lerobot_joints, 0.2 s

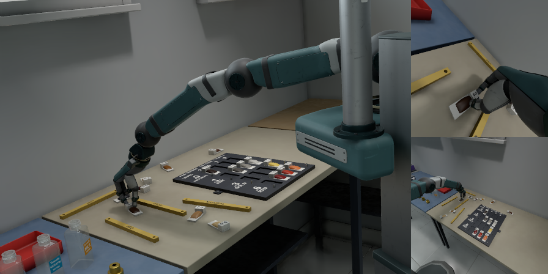R joints -41 90 32 27 4, 615 508 24, -10 -4 -99, 78 62 -11, 7, tips 16 31 124, 15 63 125, 6 45 64. Torso joints 799. Base. Camera -780 707 582, 92 -30 -26, -34 -93 -11
{"j1.pos": -41.2, "j2.pos": 89.6, "j3.pos": 32.1, "j4.pos": 27.3, "j5.pos": 3.5, "grip.pos": 8, "thumb_x.pos": 16.1, "thumb_y.pos": 31.5, "thumb_z.pos": 124.3, "index_x.pos": 15.2, "index_y.pos": 63.1, "index_z.pos": 125.2, "middle_x.pos": 6.4, "middle_y.pos": 44.7, "middle_z.pos": 64.5, "t1.pos": 798.8, "forward.pos": 0.0, "left.pos": 0.0, "turn_left.pos": 0.0}

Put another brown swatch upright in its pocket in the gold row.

{"j1.pos": -41.7, "j2.pos": 90.5, "j3.pos": 30.7, "j4.pos": 27.6, "j5.pos": -7.1, "grip.pos": 0, "thumb_x.pos": 15.3, "thumb_y.pos": 38.8, "thumb_z.pos": 122.5, "index_x.pos": 16.2, "index_y.pos": 56.6, "index_z.pos": 123.4, "middle_x.pos": 6.4, "middle_y.pos": 44.8, "middle_z.pos": 64.4, "t1.pos": 798.7, "forward.pos": -0.2, "left.pos": 0.0, "turn_left.pos": 0.0}
